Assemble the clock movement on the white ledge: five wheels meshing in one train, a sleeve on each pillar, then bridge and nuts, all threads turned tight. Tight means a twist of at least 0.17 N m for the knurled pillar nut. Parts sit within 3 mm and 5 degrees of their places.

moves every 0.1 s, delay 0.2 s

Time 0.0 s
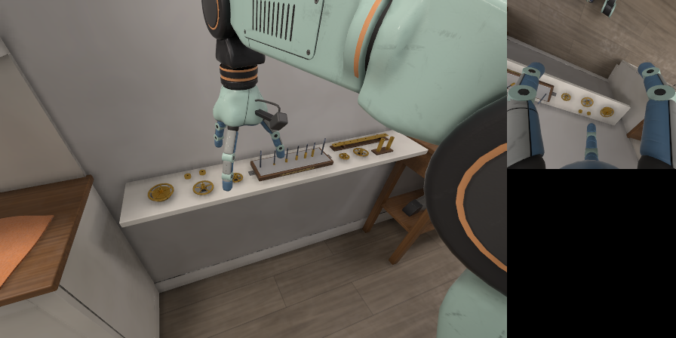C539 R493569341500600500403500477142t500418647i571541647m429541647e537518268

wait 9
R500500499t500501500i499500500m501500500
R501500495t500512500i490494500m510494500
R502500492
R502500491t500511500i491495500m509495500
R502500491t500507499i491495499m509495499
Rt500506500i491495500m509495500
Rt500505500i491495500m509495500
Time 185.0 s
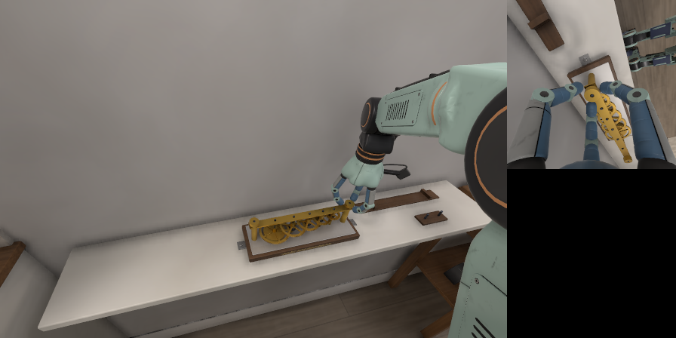C539 R565615353500600500440500420031t500477647i520511646m479512647e550520274

hold
hold
Rt500505500i496498500m505497500
hold
Rt500505500i496498500
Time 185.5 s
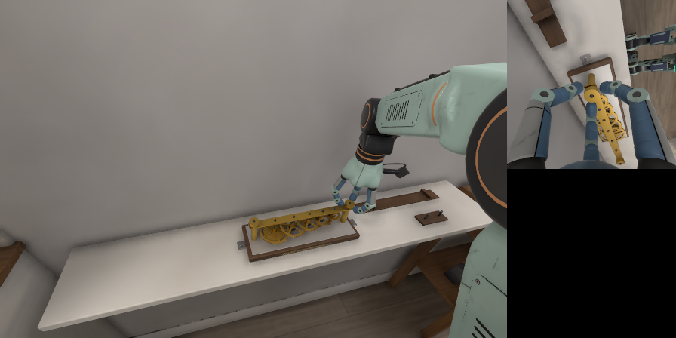C539 R565615353500600500441499419029t500478647i520511646m480512647e550520274

Rt500505500i496498500m505497500
Rt500501499i496498500m501500499
Rt500501499i499500500m502499499
R500500500t500505497i495497497m507496496
Rt500510496i490494494m512493494
R500500500500503500500
R500499500500522500500t500508497
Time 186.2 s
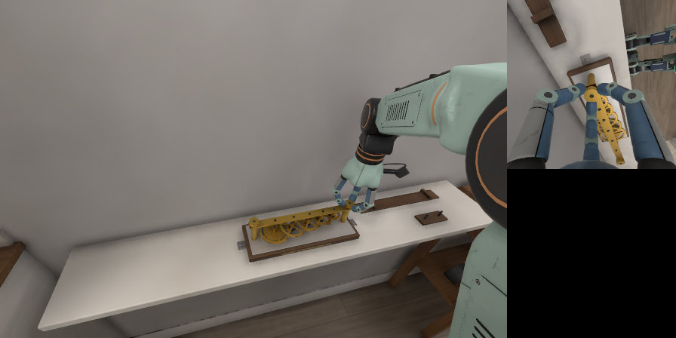C539 R565615353500600500441499419020t500482646i515509647m484509647e550520274

R500499500500542500500i491495496
R500499500500552500500i490496495m511492494
R500499500500553499500t500509496i488496494m512491493
R500499500500552499500t500510495i486495493m513490493
R500499500500554500500
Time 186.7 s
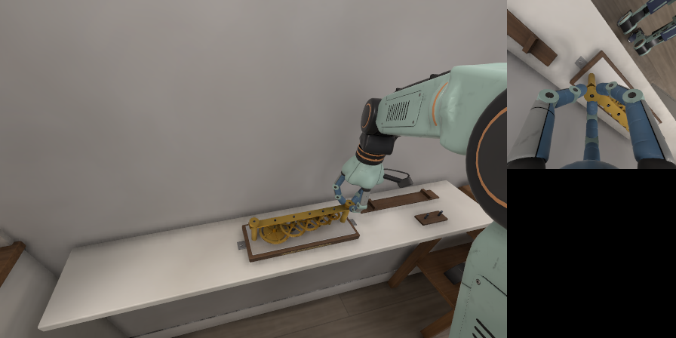C539 R565615353500600500402500478019t500483646i516508646m485510647e550520274

R500499500500554500500
R500499501500553500500i485495493
R500499501500552500500m513489493
R500499501500552500500
R501499501499553500500
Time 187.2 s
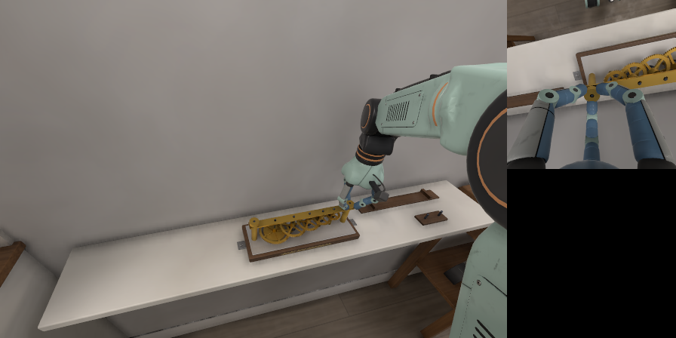C539 R565615353500600500423500564018t500483646i516508646m485509647e550520274

R501499501499553500500
R501499501500553499500
R501499500500553499500
R501499500500554499500
R501499500500553500500
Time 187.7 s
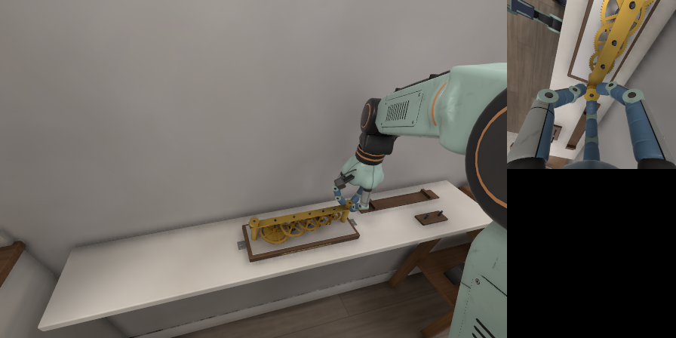C539 R565615353500600500512500599019t500483646i516507646m485509647e550520274

R501499500500553500500t500511495i484497492m512490492
R501499500500550500500
R501499500500531499500
hold
R501499500500501500500
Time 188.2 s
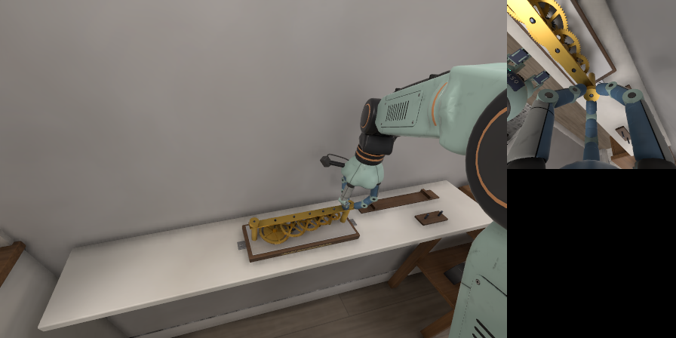C539 R565615353499600500587501549018t500483646i515508646m485508647e550520274

hold
Rt500509496i489497495m510493494
Rt500503499i496499499m504498499
R502499499500498500500t500499500i501501500m499501500
R502499500500491500500t500497500i503502500m497502500
R501499500500482500500t500496500i504503500m496502500
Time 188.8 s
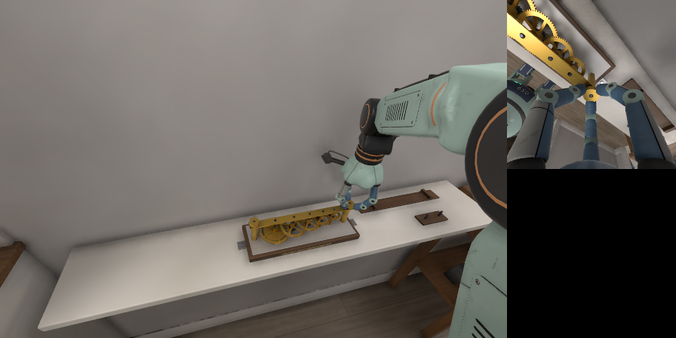C539 R565615353500600500589500546020t500482647i515508646m484508647e550520274

R500500500500468500500
R500500499500455500500t500498499i502501500
R500500500500451501500i501501500m499501500
R500500500500450501500
R500501500500449500500i501501500
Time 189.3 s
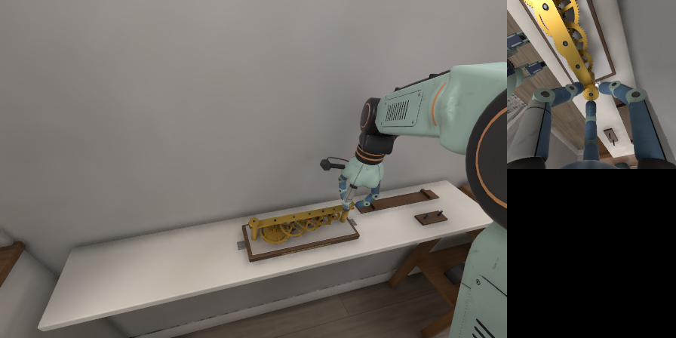C539 R565615353500600500551500586029t500477647i519510646m480510647e550520274

R500500500500449500500
R500500500500450500500
R500500500500449500500
R500500500500448501500
R500500500500450501500
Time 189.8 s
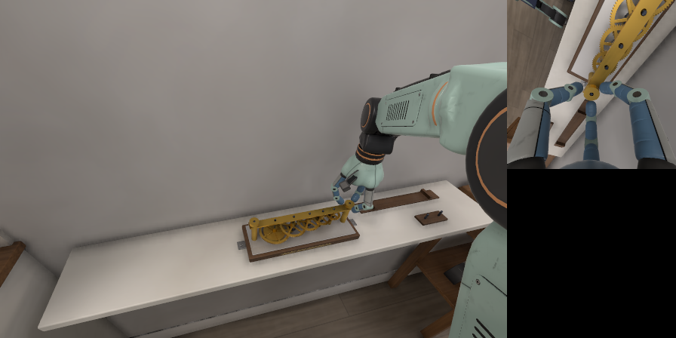C539 R565615353500600500459500591030t500477646i520511646m480511647e550520274

R500500500500449500500
R500500500500450500500
R500500500500450500500
R500500500500449500500
R500500500500449501500
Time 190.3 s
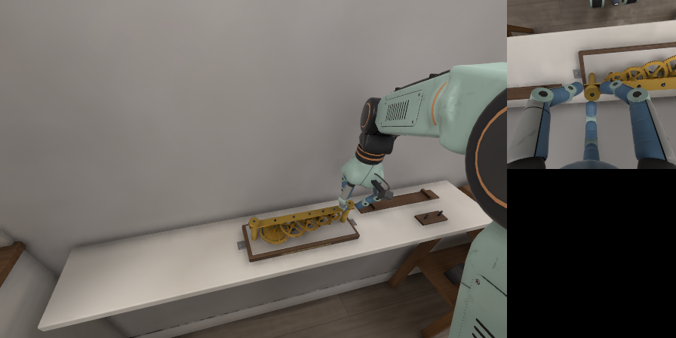C539 R565615353500600499402500519030t500477646i520511646m480511647e550520274

R500500500500448501500
R500500500501449500500
R500500500501454500500
R500500500500471500500
R500500500500489500500
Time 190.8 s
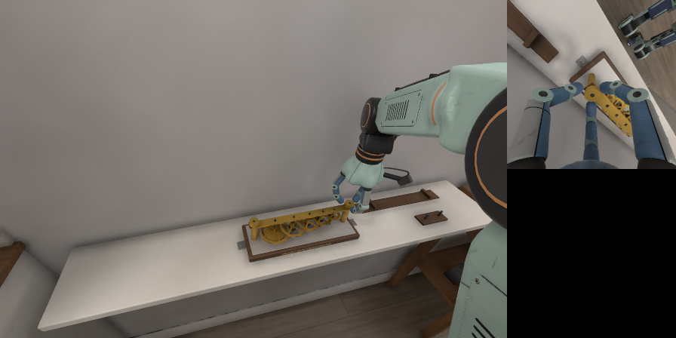C539 R565615353500600500428500431030t500477646i520511646m480511647e550520274

hold
hold
Rt500504501i496498501m506497500
hold
Rt500504500i496498500
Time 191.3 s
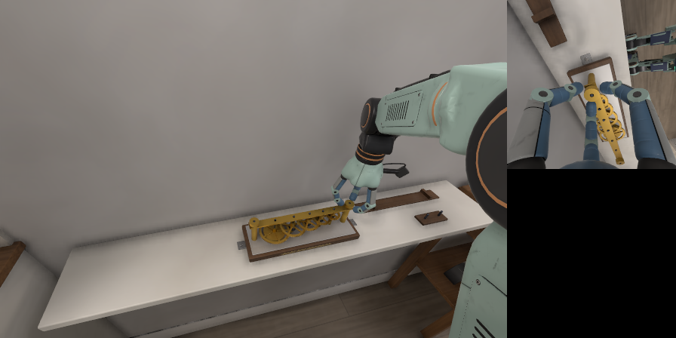C539 R565615353500600500441500419029t500477646i520511646m480511647e550520274

Rt500506500i495497500m501500499
Rt500506500i498499500
Ri499499499
Rt500503498i494496497m509495497
Rt500506496i489493494m514492494
R500500500500504500500t500508495i486492493m516491493
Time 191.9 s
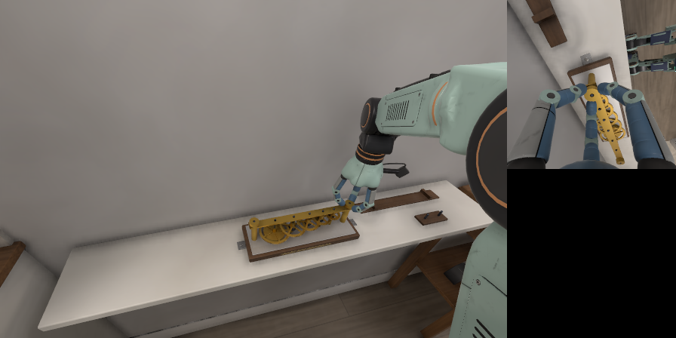C539 R565615353500600500441500419021t500484648i517510647m483510647e550520274

R500500500500522500500m514492493
R501500500500542500500
R501500500500551500500t500509495i485493492m514491492
R501500500499553500500t500510495m514490492
R500500500499553500500
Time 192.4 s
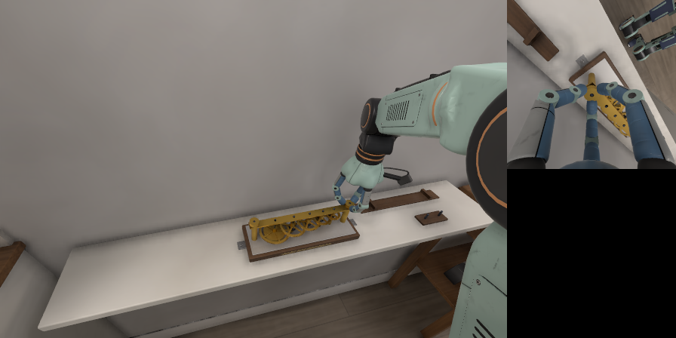C539 R565615353500600500409500460019t500484646i516509647m485510647e550520274

R500500500500553499500i485492492
R500499500500554499500
R500499500500553500500
R501500500500554500500
R501500500500554499500
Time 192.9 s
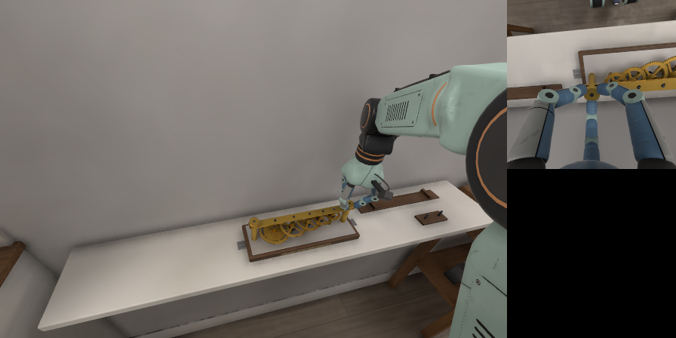C539 R565615353500600500416500555019t500483646i516509647m485509647e550520274

R500499500499553499500
R500499500500553500500
R501500501500553500500
R501499500500553500500
R500499500500554500500i484494492m513491493
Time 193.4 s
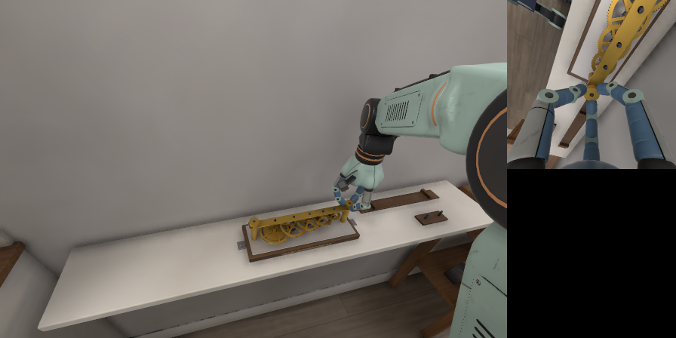C539 R565615353500600500501500600019t500483646i516508647m485509647e550520274

R500499500500553500500
R500499501500553499500
R500499501500549499500
R501499500500532500500
hold
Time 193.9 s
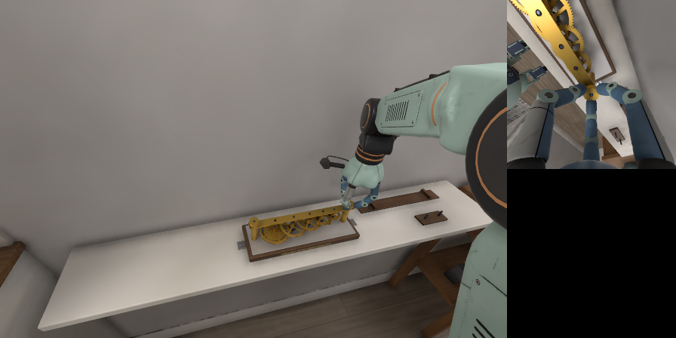C539 R565615353500600500584500554019t500483646i515508646m485508647e550520274

R501499500500502500500
hold
hold
R500499500500499500500t500509496i489495495m510493495
R500499500500497500500t500503499i496498499m503498499
R501500500500491500500t500499500i501500500m499501500
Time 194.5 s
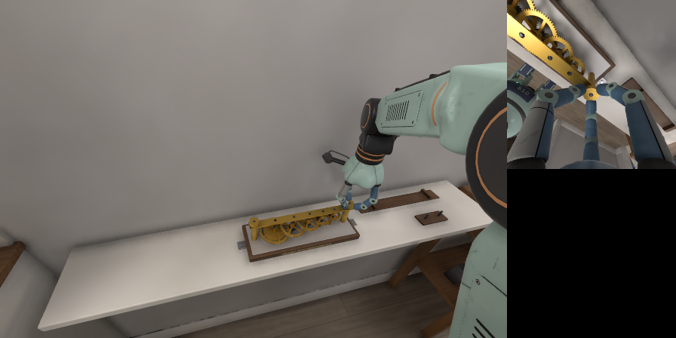C539 R565615353500600500589500545019t500483646i515509646m485508647e550520274

R501500500500482500500t500497500i503502500m498502500
R501500500500468500500t500495499i504502499m496503499
R500500500500456501500
R500500500500450501500
R500500500500449500500i502501500m498501500
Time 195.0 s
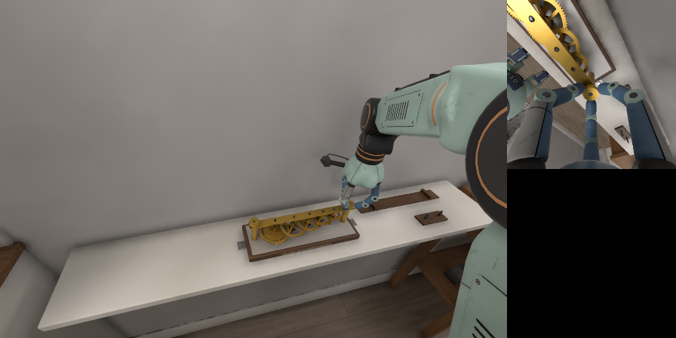C539 R565615353500600500567500574026t500478646i518510646m482510647e550520274

R500500499500449500500
R500500499500449500500
R500500500500449501500
R500500501500449501500t500500501
R500500500500449500500
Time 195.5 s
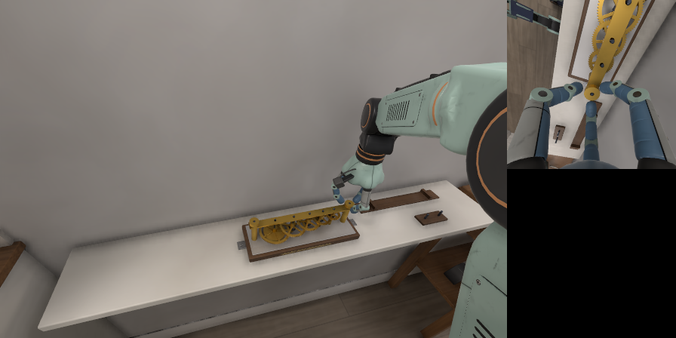C539 R565615353500600500478500598031t500476646i520511646m479511646e550520274

R500500500500450500500
R500500500500449500500
R500500500500448500500
R500500500500448501500
R500500500500450501500
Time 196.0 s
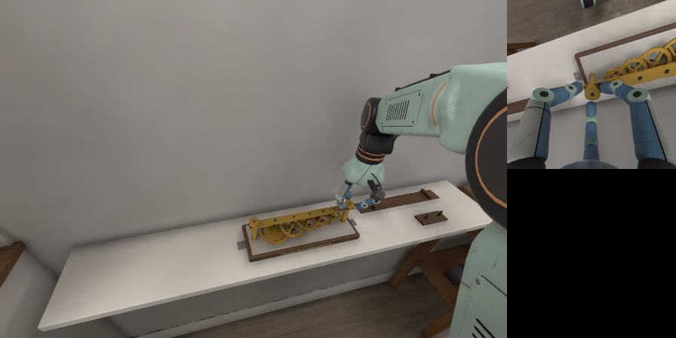C539 R565615353500600499407500537031t500476647i520511646m479511646e550520274

R500500500500449500500
R500500500501448500500
R500500500501449501500
R500500500500453500500
R500500500500471500500
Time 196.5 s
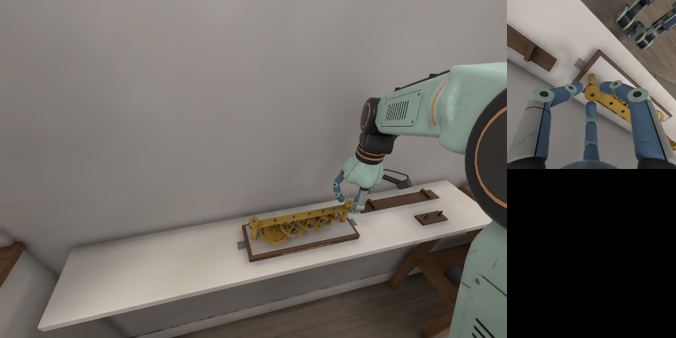C539 R565615353500600500417500445031t500476647i520511646m479511646e550520274

R500500500500489500500
hold
hold
Rt500506500i496498500m504498500
hold
Rt500506500m504498500
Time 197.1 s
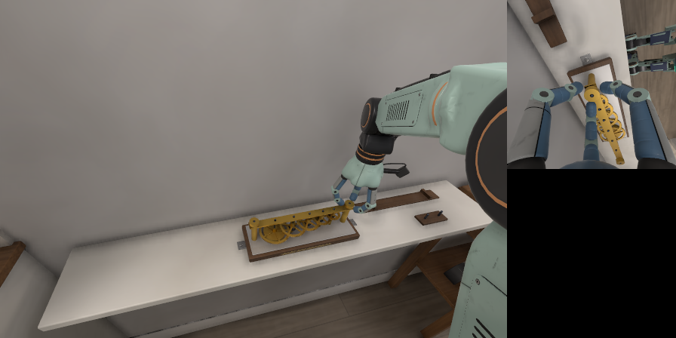C539 R565615353500600500441500419031t500476647i520511646m479511646e550520274

Rt500506500i496498500m505498500
Rt500501500i496498500m501500500
Ri496498500
Rt500505498i497498499m505497498
Rt500509496i493496496m510494495
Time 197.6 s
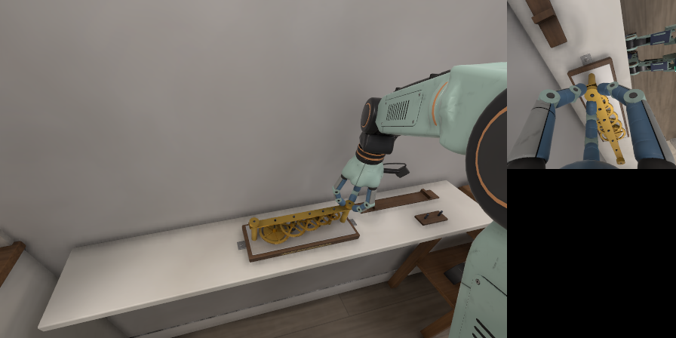C539 R565615353500600500441500419022t500482647i515509647m482510647e550520274

R500501500500503500500t500511496i491495495m512493495
R500501500500522500500
R500500499500542500500t500509496m511494495
R499500499500551500500i490496495m511493494
R499500500500553500500t500510495i488495494m512491493
R499500500499553500500t500511495i487495494m513490493
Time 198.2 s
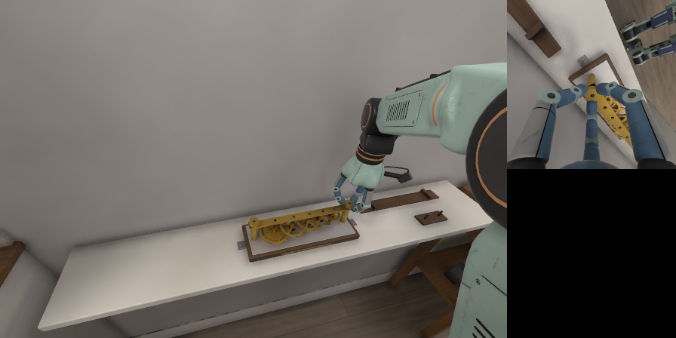C539 R565615353500600500413500451019t500484647i516508646m484510647e550520274

R500500500499553500500t500512494i486495493
R500500501500553499500i486496493m512490493
R500500501500554499500i485496493m512489493
R500500501500554500500
R500500501500553500500
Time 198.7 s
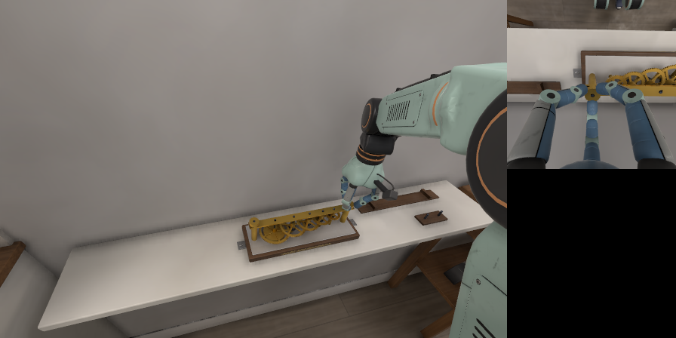C539 R565615353500600500412500547018t500484647i516507646m485510646e550520274

R500500502500553499500
R500500502500552499500
R501500502500553500500
R501500502500553500500
R501499501500553499500i485497492m511490493
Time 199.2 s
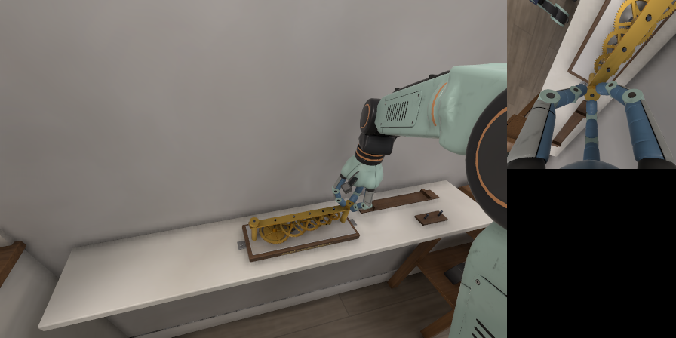C539 R565615353500600499492501600018t500484647i516507646m485509646e550520274

R502499501500553499500
R502500501500553499500
R502499501500550500500
R502499501500531500500
R502499500500511499500i486498494m511490493
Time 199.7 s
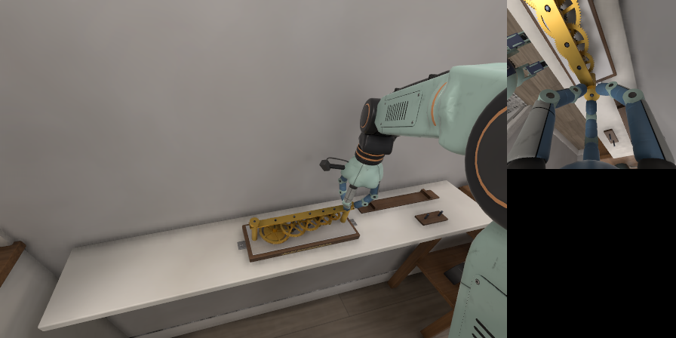C539 R565615353500600499579501561018t500483647i515507645m484509646e551520274

R502499500
R502499500501500500500
hold
hold
R503499500500499500500t500510496i490497496m510494495
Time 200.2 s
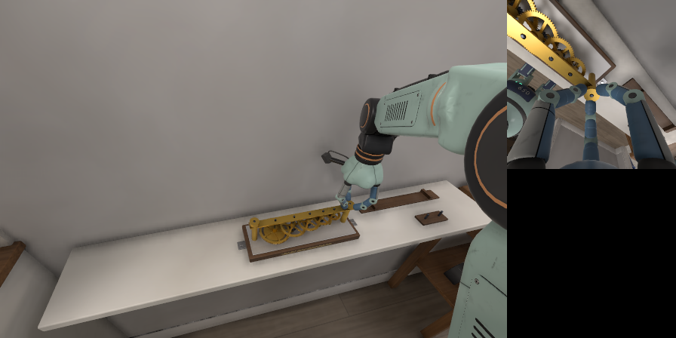C539 R565615353499600500589501545019t500483647i515509646m483507646e550520274

R503499500500497500500t500503499i497499499m503498499
R502500500500491499500t500499500i501500500m499501500
R502500500500482499500t500497500i503502500m497502500
R501501500500468500500t500496500i504503500m496503500
R501500500500456501500t500494499i505503500m496504500
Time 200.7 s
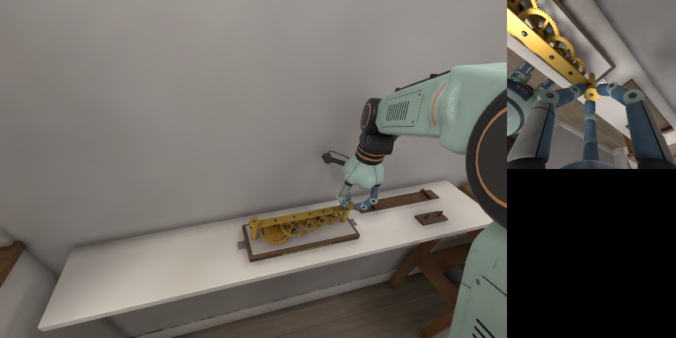C539 R565615353500600500585500553021t500481648i516509646m482507647e550520274

R500500500500450501500t500496499i503502500m498503500
R500500500500449500500t500498499m500502500
R500500500500449500500
R500500500500450500500
R500500500500449501500
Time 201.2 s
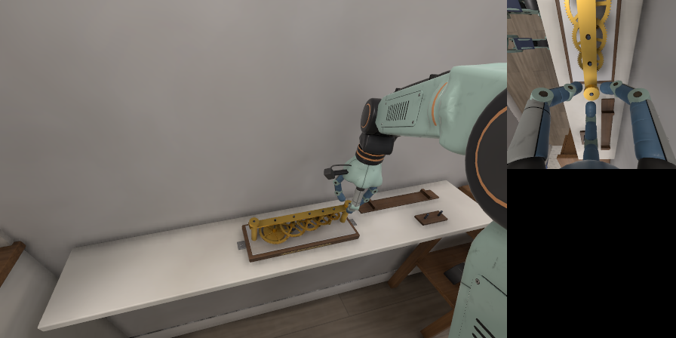C539 R565615353500600499516501599032t500476647i520512646m479511646e550520274

R500500500500450501500
R500500500500449500500
R500500500500450500500
R500500500500448501500
R500500500500448501500
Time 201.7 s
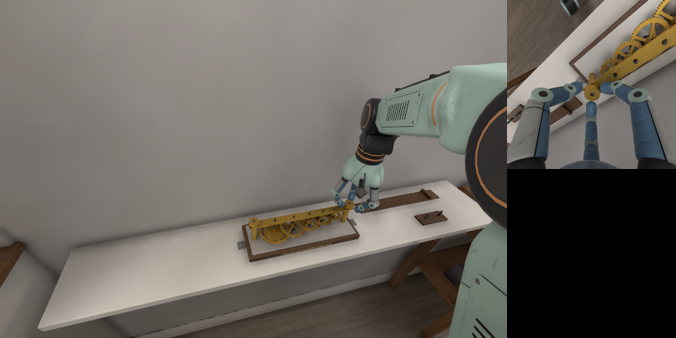C539 R565615353500600499428500570031t500476646i520512646m480511646e550520274

R500500500501449500500
R500500500501450500500
R500500500500450500500
R500500500500450500500
R500500500500449501500
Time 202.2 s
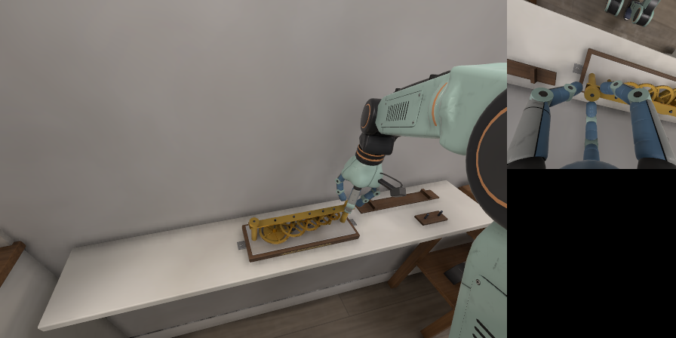C539 R565615353500600500402500481031t500476646i520512646m480511646e550520274

R500500500500452501500
R500500500500471500500
R500500500500490500500
hold
hold
